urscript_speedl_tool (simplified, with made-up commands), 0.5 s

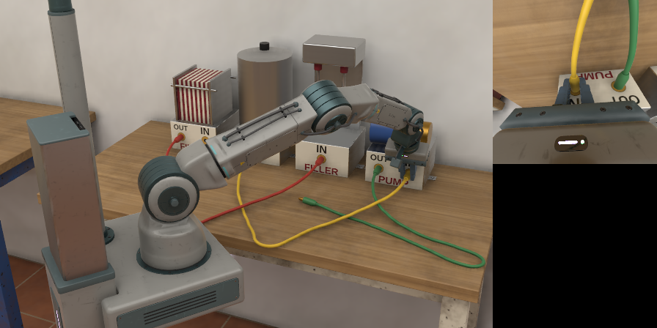R 431 840 1675, 17 91 38, -91 -1 42, 17. Base. Camera 898, -1 43 90, 100 3 0

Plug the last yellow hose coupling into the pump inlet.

speedl(in_tool([-0.032, 0.002, 0.013, 0.00, 0.01, -0.01]), a=5)
rq_move(254)
set_base([-0.001, 0.000, -0.006])
